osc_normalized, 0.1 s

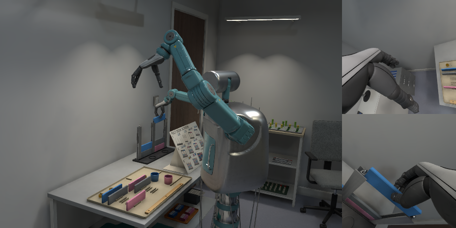R 297 -798 287, -1 -8 -100, 80 -60 4, 4, tips 17 39 122, 23 58 124, 5 57 122. L 478 184 624, 0 0 -100, -100 0 0, 96, tips 15 12 123, 21 -106 124, 4 -106 125. Base. Camera 592 1512 750, -16 -97 -18, -99 16 4

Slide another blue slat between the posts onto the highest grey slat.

[-0.002, -0.011, -0.013, 0.016, -0.023, 0.000, 1.00, 0.000, 0.000, 0.000, 0.000, 0.000, 0.000, 0.000, 0.000, 0.000, 0.000, 0.000, 0.000, 0.000, 0.000, 0.000, -1.00, 0.000, 0.000, 0.000, 0.000, 0.000, 0.000, 0.000, 0.000, 0.000, 0.000, 0.000, 0.000]
